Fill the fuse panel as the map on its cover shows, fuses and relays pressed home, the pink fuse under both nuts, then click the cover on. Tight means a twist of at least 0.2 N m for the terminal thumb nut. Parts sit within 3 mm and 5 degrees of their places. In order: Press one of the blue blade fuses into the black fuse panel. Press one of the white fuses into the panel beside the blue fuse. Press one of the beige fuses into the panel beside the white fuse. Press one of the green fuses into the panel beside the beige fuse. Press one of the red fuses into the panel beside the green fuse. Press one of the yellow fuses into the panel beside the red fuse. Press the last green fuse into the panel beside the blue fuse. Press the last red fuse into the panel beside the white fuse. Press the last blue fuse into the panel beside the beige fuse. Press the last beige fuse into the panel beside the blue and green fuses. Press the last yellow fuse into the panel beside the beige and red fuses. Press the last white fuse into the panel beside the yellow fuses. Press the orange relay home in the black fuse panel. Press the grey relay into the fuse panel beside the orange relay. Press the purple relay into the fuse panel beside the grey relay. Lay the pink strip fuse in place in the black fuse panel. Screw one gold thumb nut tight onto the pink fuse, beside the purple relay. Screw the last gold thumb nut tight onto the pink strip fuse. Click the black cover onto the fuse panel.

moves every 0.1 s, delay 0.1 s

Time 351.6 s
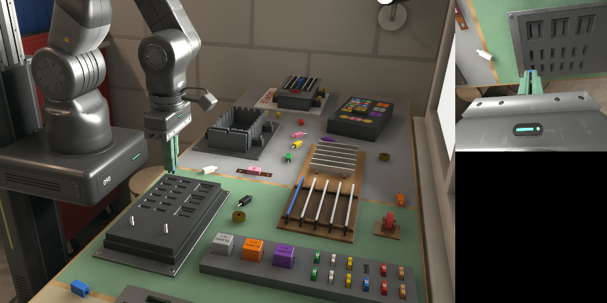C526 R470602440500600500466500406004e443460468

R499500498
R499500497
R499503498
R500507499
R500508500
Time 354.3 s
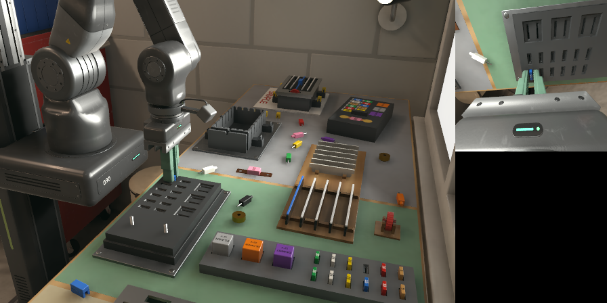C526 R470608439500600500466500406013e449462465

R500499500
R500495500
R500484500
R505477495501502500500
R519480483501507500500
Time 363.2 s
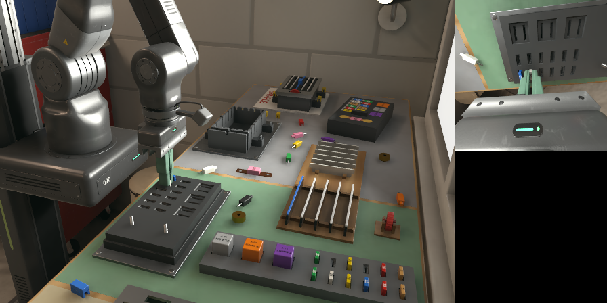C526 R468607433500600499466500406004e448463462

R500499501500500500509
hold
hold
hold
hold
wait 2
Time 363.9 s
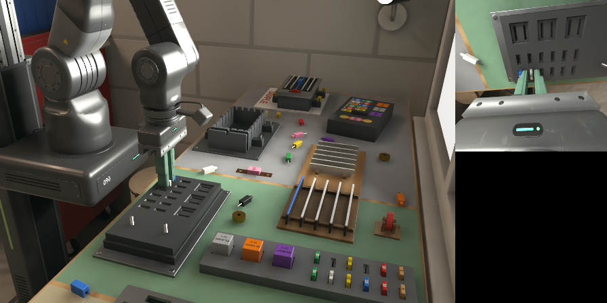C526 R468607434500600499467500406013e448462462

R499498500
R499490500
R502481498
R516479490500503500500
R531483480500508500500
R544490472500518500500
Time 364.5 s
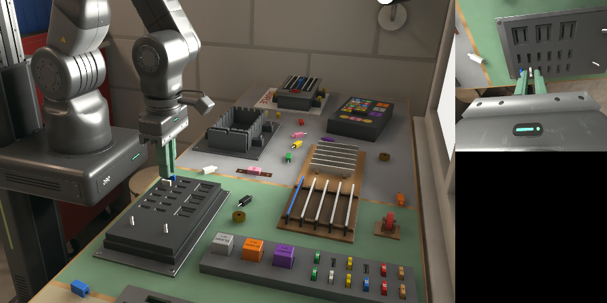C526 R471600432500600499465500406013e443460465

R550496469500528500500
R553499467500530500500
R553499467500527500500
R552500467500525500500
R552500467500524499500
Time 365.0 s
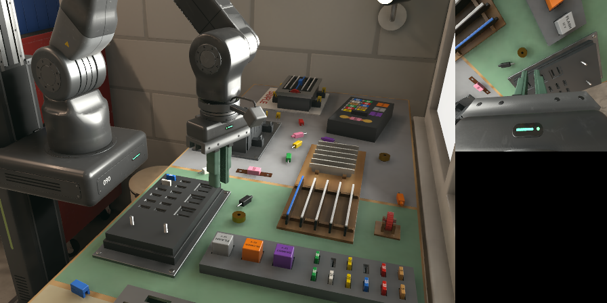C526 R497598415499600500427499431013e456467456

R552500467500524499500
R552499467499524499500
R552499467499524499500
R552499468500524499500
R552500467500524500500
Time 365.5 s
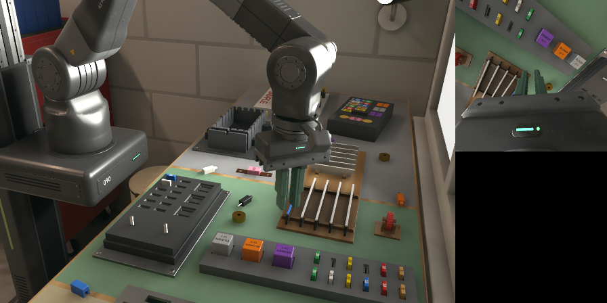C526 R526598396500600500404500471013e473481446

R552500467499525500500
R551501468499530499500
R548503470499532499500
R542508474500521499500
R535514479500508499500
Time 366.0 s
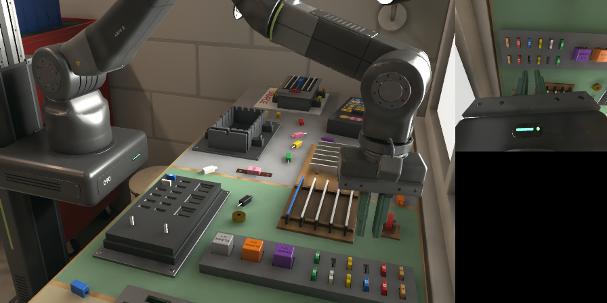C526 R554599378499600500403499523013e490505435

R521516488
R507515496
R500508500
hold
hold
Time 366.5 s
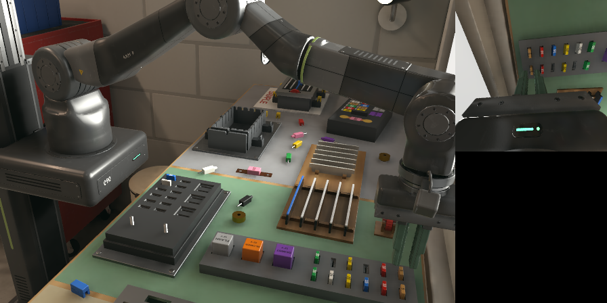C526 R564607372499600500405499530013e497521431

hold
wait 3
R499498502
hold
hold
hold
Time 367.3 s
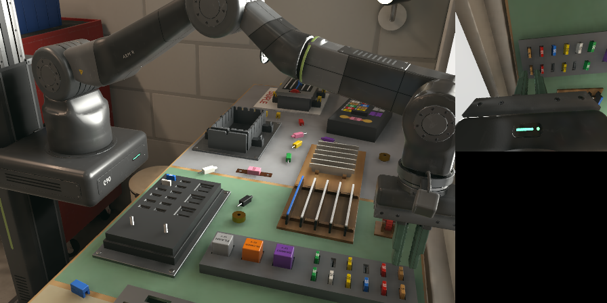C526 R564606373500600500404500530013e497521431

R499504500
R499509500
R499511501
R499509501
R499505501
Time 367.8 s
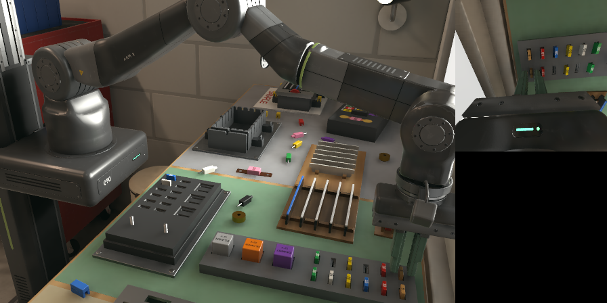C526 R564610372500600500404500530013e497522430

R499502501499500499487
hold
R500498501500500500500
R500499500
hold
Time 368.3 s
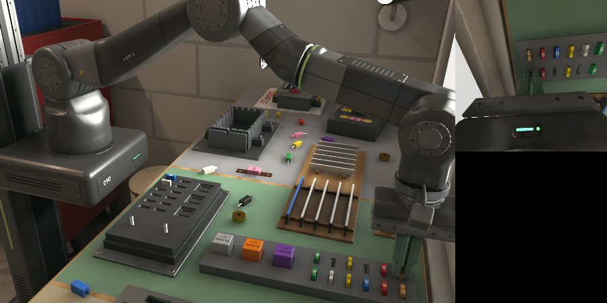C526 R564611372500600500404500530004e497522430

hold
R499498501
R499489501
R497478502
R487468508
R475466515500497500500
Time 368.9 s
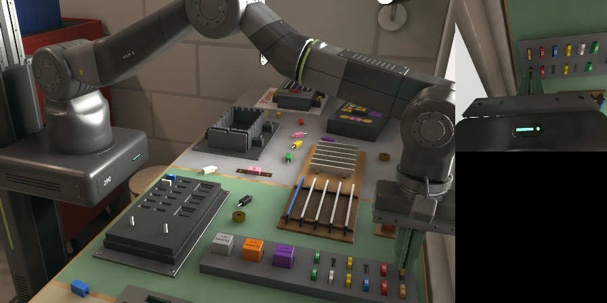C526 R563607373500600500404500530004e496520431

R462473522500485500500
R452485527500473500500
R446493531500470500500
R444497532500473501500
R444499533500475501500
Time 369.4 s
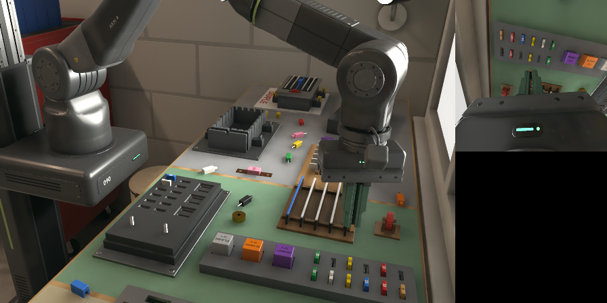C526 R539596386501600499400501492004e478487441

R445499533500475501500
R444499532500475501500
R444500532501475501500
R444500532501475501500
R444500532500476501500
